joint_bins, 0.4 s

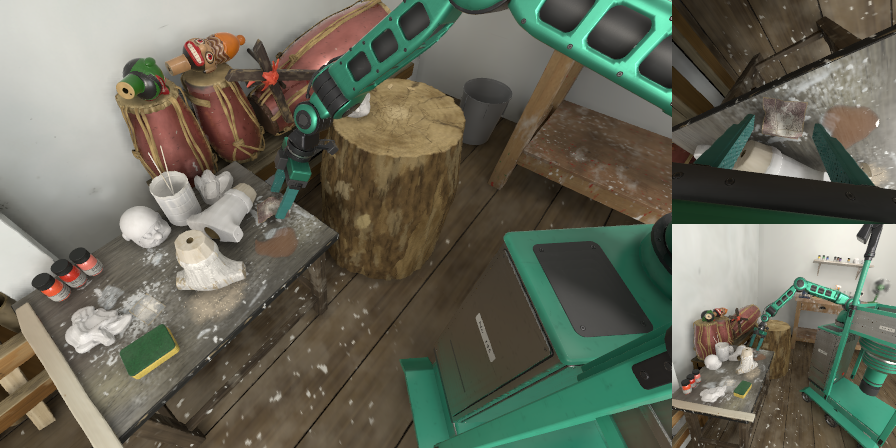R joints -43 71 14 74 -6 19 -52, 673 609 40, -7 41 -91, -98 -17 0, 88. Camera 55 494 733, 61 -4 -79, -7 -100 0

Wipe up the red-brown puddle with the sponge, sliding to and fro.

119 107 132 160 131 116 131 175
